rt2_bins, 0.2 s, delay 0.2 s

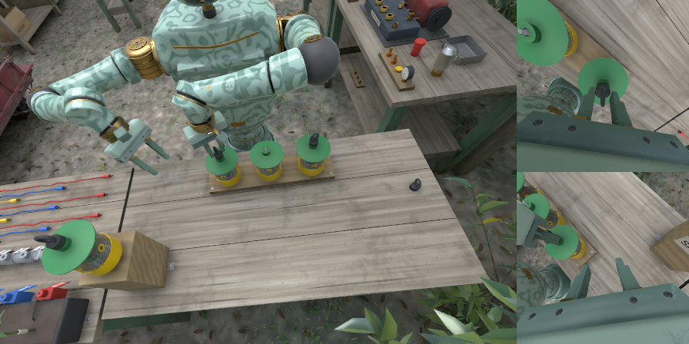R 432 -201 1059, 23 41 -88, 87 -50 0, 46. L 375 -50 1006, 0 0 -100, 43 -90 0, 27. Base. Camera 814 117 1581, -51 -7 -86, 8 99 -12

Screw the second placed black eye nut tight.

0 128 128 128 128 128 128 149 128 128 128 128 128 128 240 128 128 128
